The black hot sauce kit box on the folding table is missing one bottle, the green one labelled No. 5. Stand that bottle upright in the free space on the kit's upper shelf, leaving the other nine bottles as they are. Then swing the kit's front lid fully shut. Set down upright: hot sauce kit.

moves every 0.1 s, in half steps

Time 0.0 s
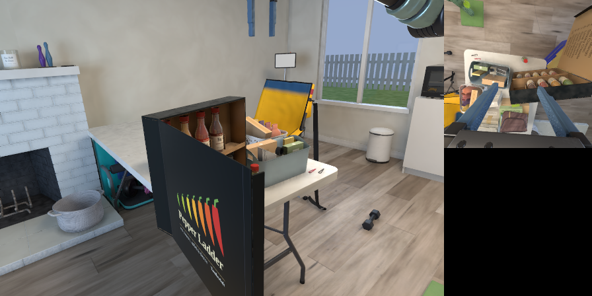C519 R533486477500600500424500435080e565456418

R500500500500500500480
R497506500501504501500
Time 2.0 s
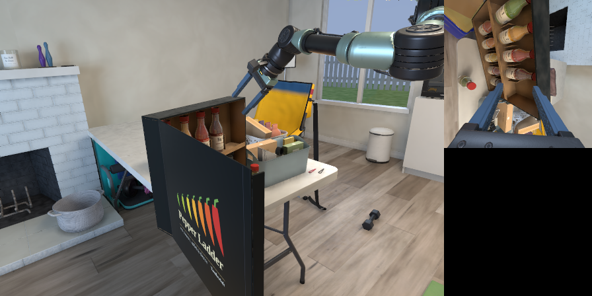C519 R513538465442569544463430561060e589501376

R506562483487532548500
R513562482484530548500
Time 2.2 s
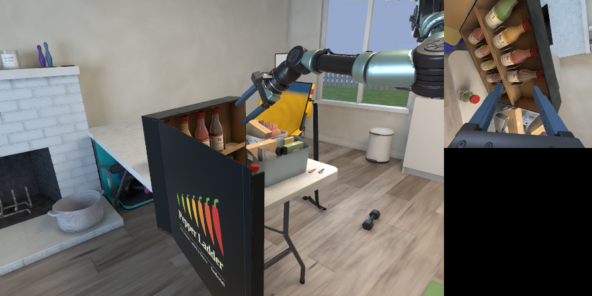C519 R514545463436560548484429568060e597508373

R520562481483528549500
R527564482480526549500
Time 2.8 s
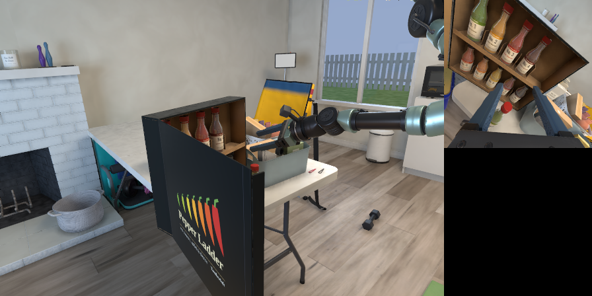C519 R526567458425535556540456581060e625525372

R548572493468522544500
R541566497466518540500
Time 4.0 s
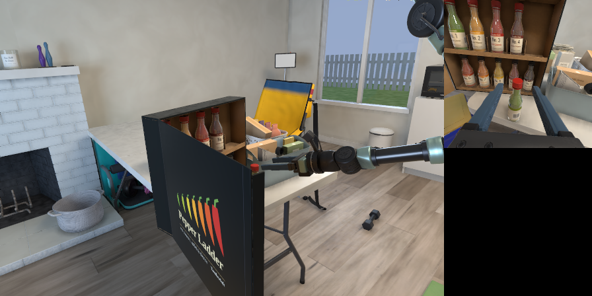C519 R535586458423526559561500579060e644539385

R478530518
R470546526500500500486
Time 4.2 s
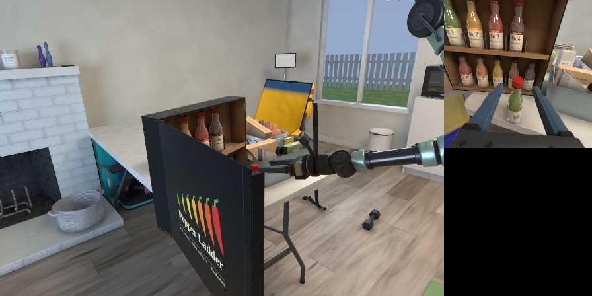C519 R532590460424526559561500579059e642541388

R462550530
R461546531
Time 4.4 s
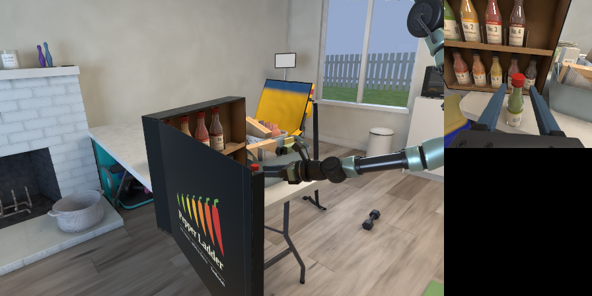C519 R528595464424525559561500579046e638546393

R465536527
R473522520
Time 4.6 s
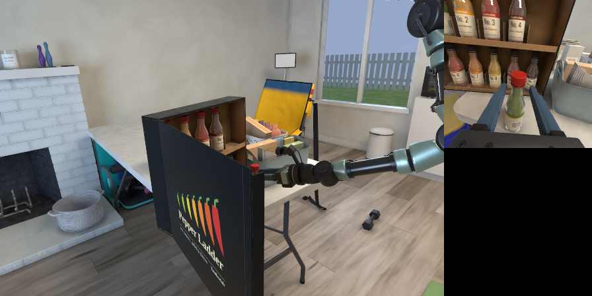C519 R525598466424525559561500579046e634548398

R484508512
hold
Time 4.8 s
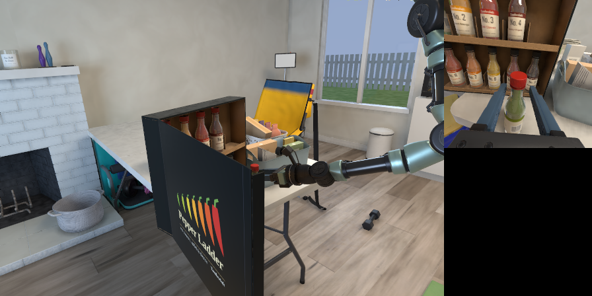C519 R523599468424526559561500579046e632549400

hold
R501502499500500500460
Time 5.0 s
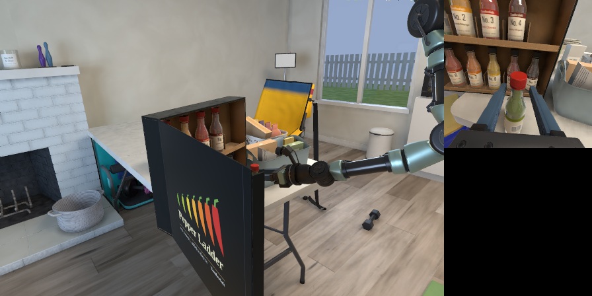C519 R523599468424526559561500579046e632549400

R500502500500500500460
R500500500500500500460
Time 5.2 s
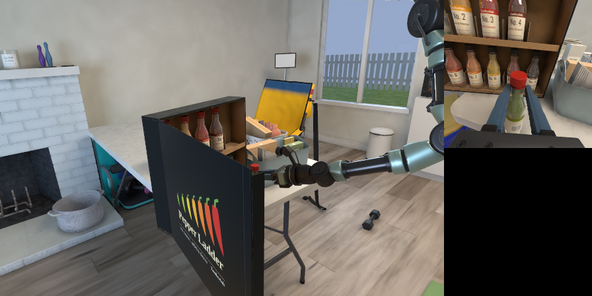C519 R523599468424526559561500579024e632549400

R500500500500500500471
R500500500
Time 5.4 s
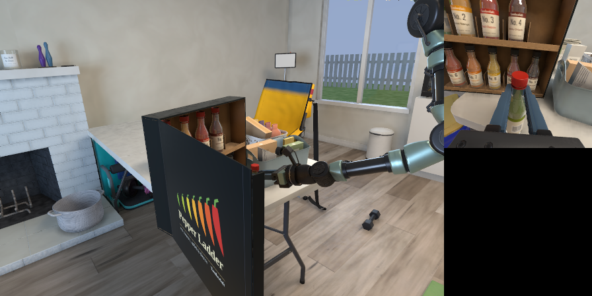C519 R523599468424526559561500579023e632549400

hold
hold
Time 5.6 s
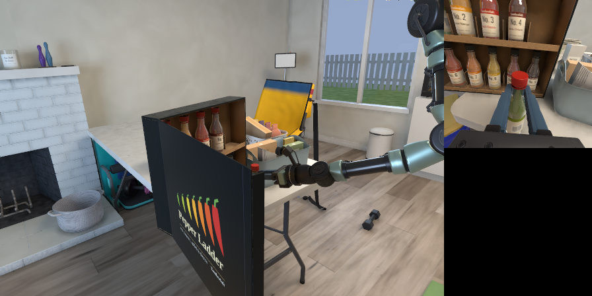C519 R523599468424526559561500579023e632549400

R500486500
R500468500
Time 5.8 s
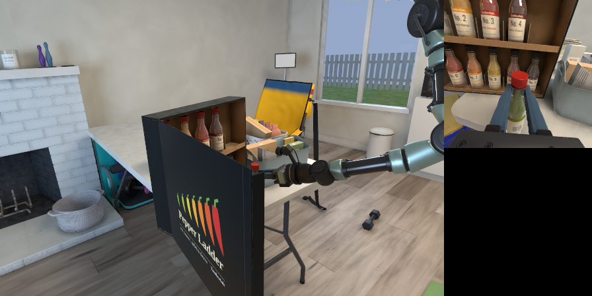C519 R523598468424526559561500579023e632549399

R501444504501500501500
R501426507503500503500
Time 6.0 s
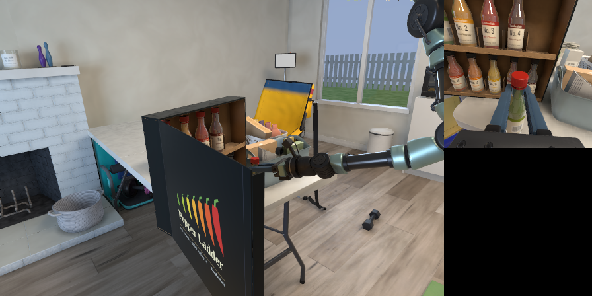C519 R523591468423526559561500579023e631547395

R504414513505500506500
R504406519507500510500
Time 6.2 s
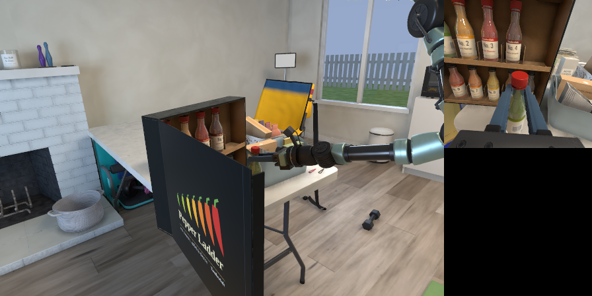C519 R523581470423523559561500579023e631544391

R505404526510500513500
R508404529511500514500
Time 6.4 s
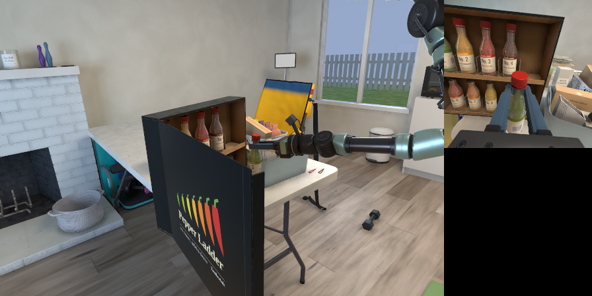C519 R524570473422517560561500579023e632543390

R509404533512500516500
R507406534512500516500
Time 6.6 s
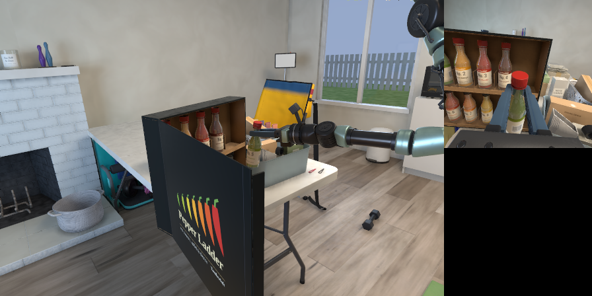C519 R525560477421509561561500579023e633544390

R506414533512500516500e513518526
R506426530511500514500
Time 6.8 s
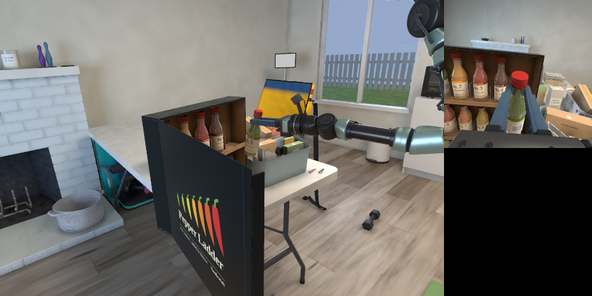C519 R526551480421502561561500579023e634545393

R505444523508500512500
R504462516507500507500
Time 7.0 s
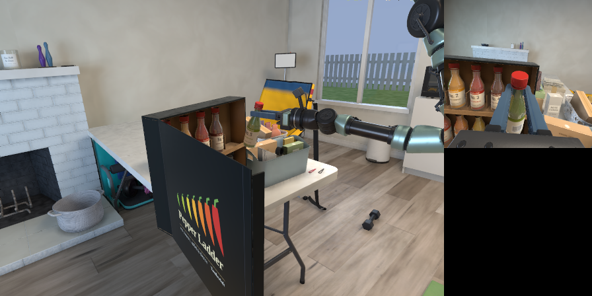C519 R526546482421498561561500579023e635547395

R501480507
R500492503
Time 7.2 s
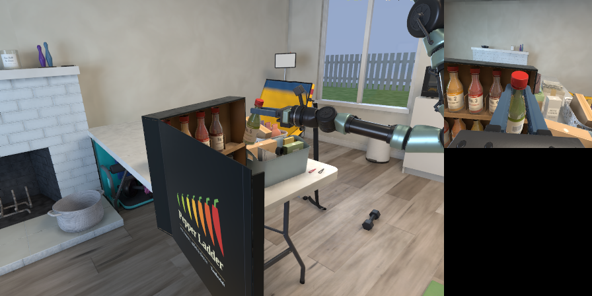C519 R526544483421497561561500580023e635547396

hold
hold
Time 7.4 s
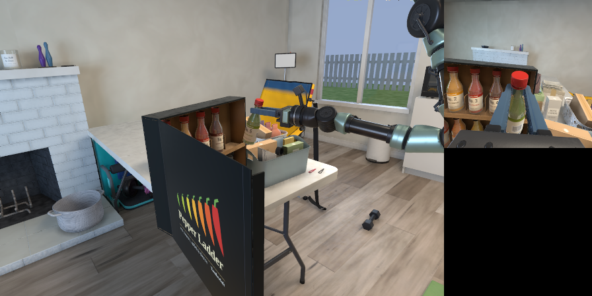C519 R526544483421497561561500579023e635547396

R493500507501500501500
R485500514
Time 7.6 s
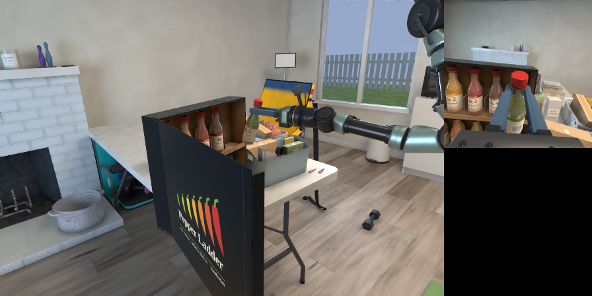C519 R525544484421496561561500579023e634548397

R477500519501500504500
R468500522503500506500
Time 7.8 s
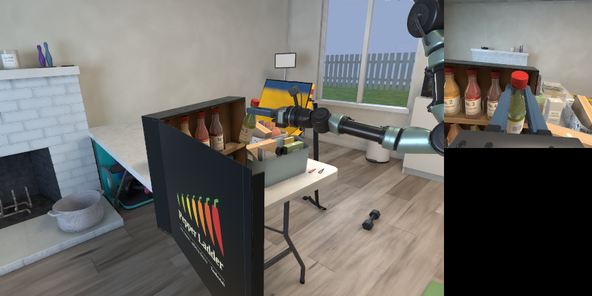C519 R522544486421495561561500579023e632549399

R464500526505500506500
R464500529504500504500
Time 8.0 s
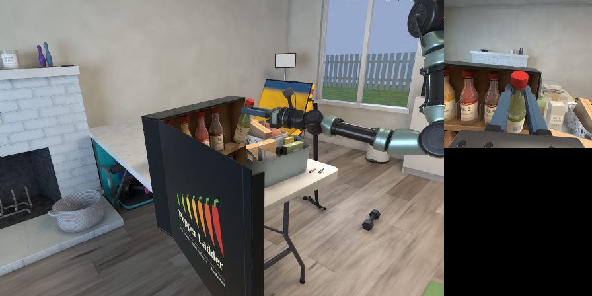C519 R518545489421492561561500579023e629551404

R464504529
R465510527
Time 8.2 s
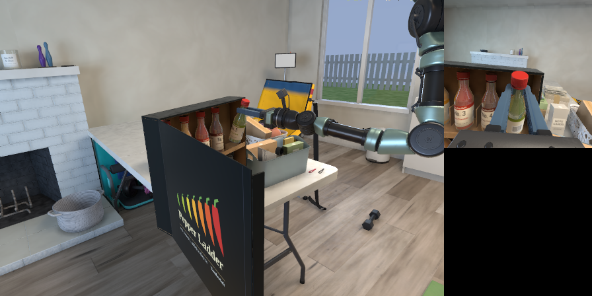C519 R514545493421491561561500579023e625552407

R473520520
R481526515
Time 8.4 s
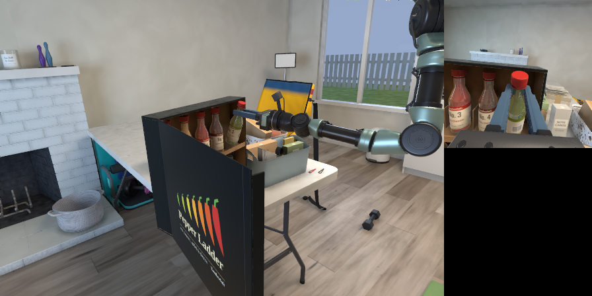C519 R511548495421492561561500579023e622553411

R483518514496500493500
R480508514489500486500
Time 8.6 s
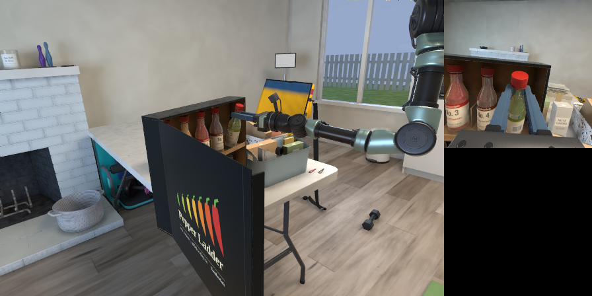C519 R509550497421496561561500579023e620553412

R477500516484500480500
R474500519482500478500e406450456
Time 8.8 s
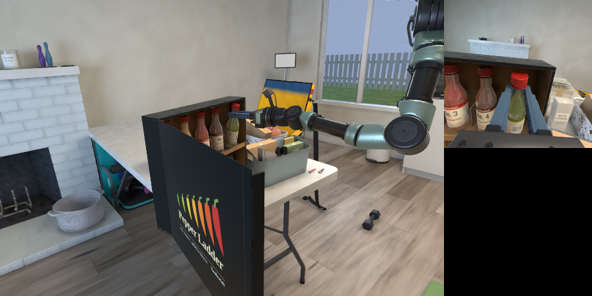C519 R506550499421507561561500579023e611548406

R475502521482500478500e412446473
R480506516484500480500e424448484
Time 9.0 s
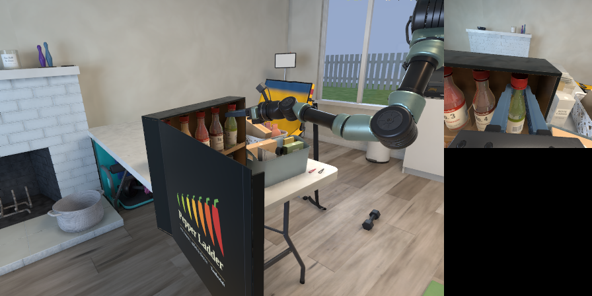C519 R504551500422516560561500579023e600542403

R486506511489500486500e446462493
R491504505495500491500e470478498
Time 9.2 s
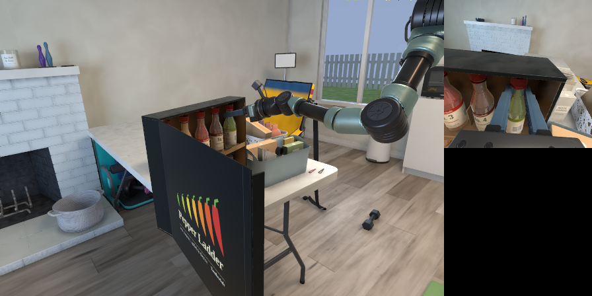C519 R502552502423524559561500579023e594538402

R496502501497500497500e486490500
Re497498500
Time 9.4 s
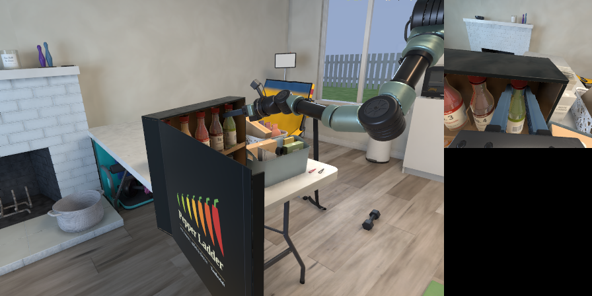C519 R502552502423525559561500579023e592536402

hold
hold
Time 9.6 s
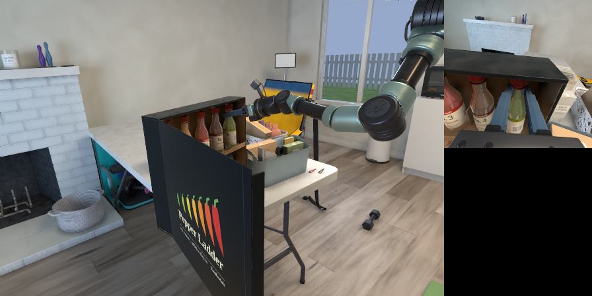C519 R502552502423525559561500579023e592536402

R499502499499500499519
hold
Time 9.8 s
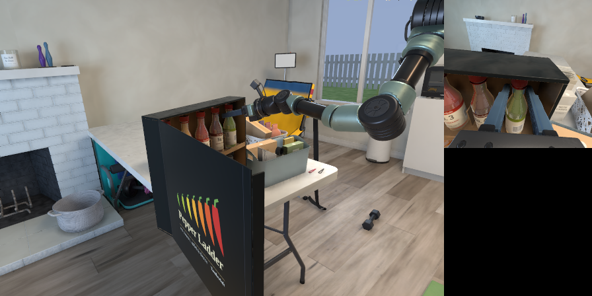C519 R502552502423526559561500579033e592536402

hold
hold
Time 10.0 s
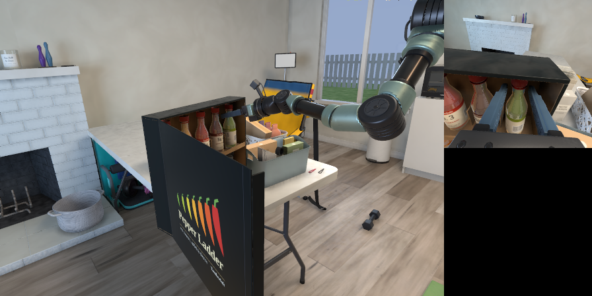C519 R501552502423526559561500579042e592536402

R503500500
R510500493
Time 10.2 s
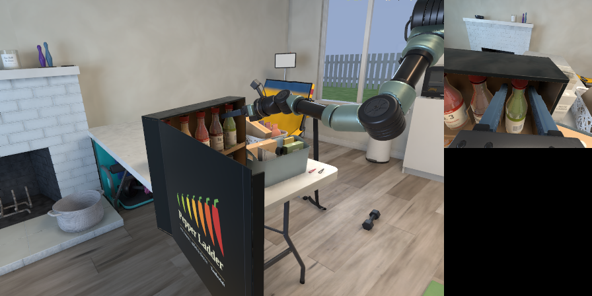C519 R502552502424526559561500579042e592536402

R519500485
R535500473
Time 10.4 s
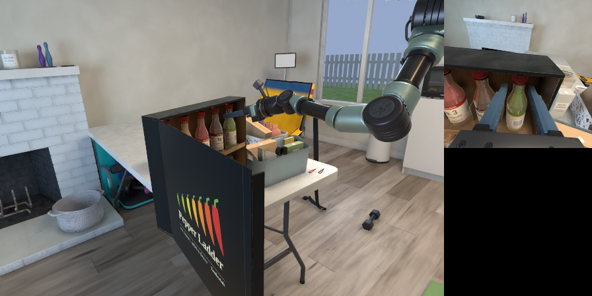C519 R505552500423526559561500579042e594536400

R548500463
R555498459e556508461
